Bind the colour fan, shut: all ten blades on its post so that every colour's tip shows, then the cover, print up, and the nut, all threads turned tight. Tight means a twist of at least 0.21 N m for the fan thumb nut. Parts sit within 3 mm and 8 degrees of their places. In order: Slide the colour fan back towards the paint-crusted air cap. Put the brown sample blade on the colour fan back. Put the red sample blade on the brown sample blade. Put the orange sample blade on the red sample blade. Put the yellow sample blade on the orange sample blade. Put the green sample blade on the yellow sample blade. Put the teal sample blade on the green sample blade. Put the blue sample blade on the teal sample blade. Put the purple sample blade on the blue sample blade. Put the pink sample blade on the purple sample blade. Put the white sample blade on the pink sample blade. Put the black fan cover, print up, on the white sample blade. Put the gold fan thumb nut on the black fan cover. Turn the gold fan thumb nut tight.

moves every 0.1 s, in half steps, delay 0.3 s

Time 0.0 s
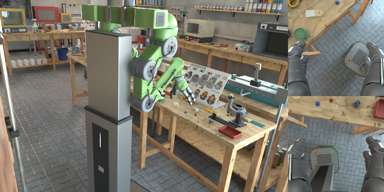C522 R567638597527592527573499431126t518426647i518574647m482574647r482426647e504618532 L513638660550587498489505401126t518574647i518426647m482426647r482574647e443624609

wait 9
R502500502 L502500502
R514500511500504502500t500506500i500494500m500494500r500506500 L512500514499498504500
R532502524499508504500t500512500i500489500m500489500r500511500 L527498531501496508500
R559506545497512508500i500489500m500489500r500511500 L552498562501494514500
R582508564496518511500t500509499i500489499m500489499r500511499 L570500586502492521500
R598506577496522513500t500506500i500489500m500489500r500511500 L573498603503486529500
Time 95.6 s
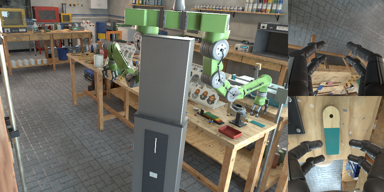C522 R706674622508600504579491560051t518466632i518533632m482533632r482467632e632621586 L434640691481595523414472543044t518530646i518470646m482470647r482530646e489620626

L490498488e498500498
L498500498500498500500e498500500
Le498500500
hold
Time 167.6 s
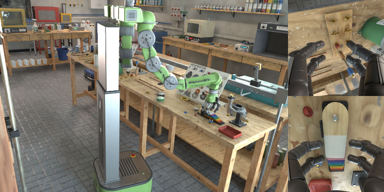C522 R626679637501600500582499557050t518467632i518533632m482533632r482466632e549622633 L463639831498595531458471586068t518542650i518459649m482459650r482541649e468620747

Lt500511497i500491498r500509498
hold
Lt500503500
Lt500499500
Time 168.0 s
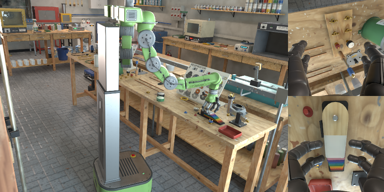C522 R626679637501600500582499557050t518467632i518533632m482533632r482466632e549622633 L463639831498595531458471586126t518572647i518426647m482427647r482573647e468620747

R498488498 L506502499t500491500i500506500m500506500r500494500
R498470498 L522508504500500498500t500487500i500512500m500511500r500488500
R496452479499504492500 L549518509501498494500t500489500m500511500
R490442443500514476500 L579530510499498492500t500491499i500510499m500510499r500490499
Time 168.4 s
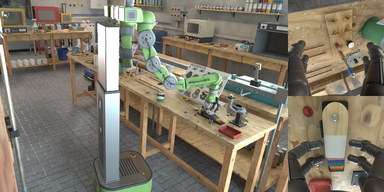C522 R626678637501600500582499558050t518467632i518533632m482533632r482467632e549622633 L464639831498595531458471586126t518573647i518427647m482427647r482573647e468620747

R482444409499522463500 L602538510500498490500t500494500i500510500m500511500r500489500
R474454387497526459500 L611542506500496488500t500495500i500511500m500511500r500489500
R467462378496530467500 L616542499500496488500t500495500i500512500m500512500r500488500
R463466377497532481500 L615540492500496488500t500494500i500511500m500511499r500489499
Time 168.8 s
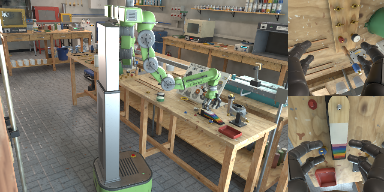C522 R625667626516599499585486550050t518467632i518533632m482533632r482467632e540626630 L480645834503595531455474585102t518559646i518441647m482441647r482559647e472622747

R457466378497532493500 L618542487498496487500t500493500i500511495m500511495r500489495
R452466382498532500500 L617542481498496487500t500492500i500512490m500512489r500488489
R445464386500532500500 L614540476498496487500t500491499i500512486m500508491r500492491
R439464389500532502500 L612540467496494487500t500491496i500504493m500504493r500495493
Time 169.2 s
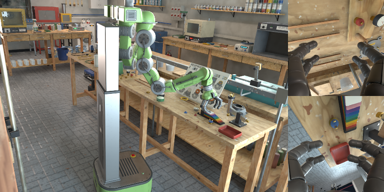C522 R618659601531595492591473531050t518467632i518533632m482533632r482467632e530629624 L505654833509595530450478584081t518552647i518455646m482456646r482545646e477624746

R430464392500532502500 L609538461496494487500t500491492i500503495m500503495r500497495
R423462397500532502500 L607540456494496489500t500491490
R418462402500532502500 L604540452492496488500t500495493m500502497
R415462407499534504500 L601538449492494490500t500497495i500500499
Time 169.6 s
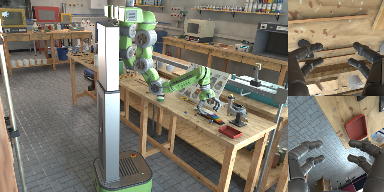C522 R605652577529595486596472509050t518467632i518533632m482533632r482467632e527628619 L529663827515595528445484582059t518541643i518465635m482465635r482535635e482625745

R412464413501534504500 L577536455493494493500t500498498i500501500m500501500r500499500
R409464420500532502500 L546532472t500498501i500505498m500505498r500495498
R416470434500526502500 L519524487499500496500t500501501i500500499m500499500r500500499
R437478456500520502500 L505512497t500500499i500500499m500500499r500500499
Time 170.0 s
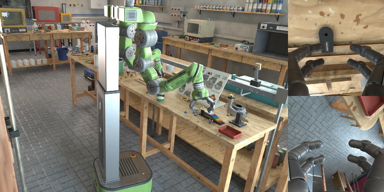C522 R588644558524595480595473486050t518467632i518533632m482533632r482467632e525625614 L550672817519595524441492581052t518535635i518467633m482467633r482534633e488625745

R462486475498512502500 L498502500498500498500t500499497i500497501m500497501r500503501
Lt500499497
hold
Lt500500499
